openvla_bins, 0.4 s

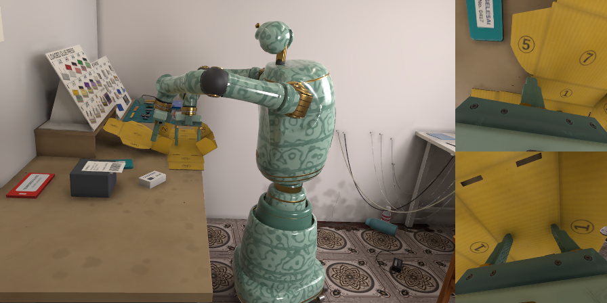R -171 -35 1589, -6 100 7, 99 5 11, 79. L -285 -52 1452, -31 91 29, -11 -34 93, 0. Base. Camera 528, 9 -94 -33

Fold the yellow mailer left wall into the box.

128 128 128 128 128 128 184 160 119 129 127 125 137 0 128 128 128
